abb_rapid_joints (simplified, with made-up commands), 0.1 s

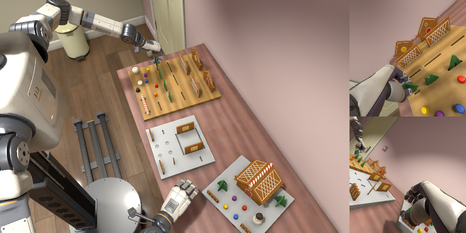R joints -3 51 -26 95 -27 25 66, 490 -227 111, 46 49 -74, 52 53 67, 30, tips 15 24 124, 21 69 126, 4 69 125, -12 70 122, -27 72 109. L joints 0 73 -29 90 50 -28 31, 474 518 75, 0 0 -100, -99 -11 0, 1, tips 16 -40 124, 23 -57 125, 5 -56 124, -10 -40 66, -22 -39 59. Torso joints 891. Base. Camera 463 -589 1070, 4 59 -81, 98 -16 -7
T_ROB_R: MoveAbsJ [-3.3,50.7,-26.4,94.7,-27.2,25.2,66.4], v10, fine, tool0;
T_ROB_R: g_MoveTo 30.1;
T_ROB_R: Set_thumb [15.0,24.1,124.1];
T_ROB_R: Set_index [21.0,69.4,125.5];
T_ROB_R: Set_middle [4.1,68.9,125.4];
T_ROB_R: Set_ring [-12.4,69.7,121.7];
T_ROB_R: Set_little [-27.5,72.0,109.2];
T_ROB_L: MoveAbsJ [-0.2,73.2,-28.8,90.3,50.2,-27.7,31.0], v10, fine, tool0;
T_ROB_L: g_MoveTo 0.9;
T_ROB_L: Set_thumb [15.7,-40.3,124.3];
T_ROB_L: Set_index [22.5,-56.7,125.3];
T_ROB_L: Set_middle [4.6,-55.6,123.9];
T_ROB_L: Set_ring [-9.7,-40.0,66.4];
T_ROB_L: Set_little [-21.6,-38.8,59.4];
Set_torso [890.8];
Set_base [0.0,0.0,0.0];

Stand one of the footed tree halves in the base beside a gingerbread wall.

T_ROB_R: MoveAbsJ [-3.3,50.7,-26.4,94.6,-27.1,25.3,66.4], v10, fine, tool0;
T_ROB_R: g_MoveTo 30.2;
T_ROB_R: Set_thumb [15.1,23.6,124.5];
T_ROB_R: Set_index [21.0,68.8,125.7];
T_ROB_R: Set_ring [-12.5,70.2,121.8];
T_ROB_R: Set_little [-27.4,72.2,109.2];
T_ROB_L: MoveAbsJ [-1.2,76.9,-26.9,95.2,50.1,-30.1,34.7], v200, fine, tool0;
T_ROB_L: g_MoveTo 0.0;
T_ROB_L: Set_thumb [14.6,-51.8,120.2];
T_ROB_L: Set_index [21.9,-51.6,123.6];
T_ROB_L: Set_middle [4.8,-49.6,120.9];
T_ROB_L: Set_ring [-9.9,-40.2,66.3];
T_ROB_L: Set_little [-21.5,-38.8,59.3];
Set_base [0.1,-0.2,0.0];
